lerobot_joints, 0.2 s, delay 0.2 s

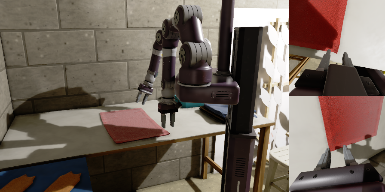R joints 43 57 32 70 61 28 -44, 450 -426 855, 35 23 -91, 74 52 42, 40. L joints -60 27 65 85 -4 3 9, 199 -54 853, 0 0 -100, -82 -57 0, 40. Torso joints 822. Base. Camera 24 1129 1342, 24 -93 -27, -97 -24 -2
{"right_j1.pos": 42.8, "right_j2.pos": 57.3, "right_j3.pos": 31.6, "right_j4.pos": 70.2, "right_j5.pos": 61.1, "right_j6.pos": 27.9, "right_j7.pos": -44.2, "right_grip.pos": 43, "left_j1.pos": -60.4, "left_j2.pos": 27.2, "left_j3.pos": 65.1, "left_j4.pos": 84.7, "left_j5.pos": -3.7, "left_j6.pos": 3.0, "left_j7.pos": 8.6, "left_grip.pos": 43, "t1.pos": 822.0, "forward.pos": 0.0, "left.pos": 0.0, "turn_left.pos": 0.0}

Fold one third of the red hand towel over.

{"right_j1.pos": 43.1, "right_j2.pos": 44.1, "right_j3.pos": 36.3, "right_j4.pos": 74.1, "right_j5.pos": 53.7, "right_j6.pos": 30.5, "right_j7.pos": -36.1, "right_grip.pos": 43, "left_j1.pos": -53.0, "left_j2.pos": 18.2, "left_j3.pos": 61.0, "left_j4.pos": 90.6, "left_j5.pos": -0.6, "left_j6.pos": 10.4, "left_j7.pos": -2.0, "left_grip.pos": 43, "t1.pos": 820.5, "forward.pos": 0.2, "left.pos": 0.1, "turn_left.pos": 0.0}
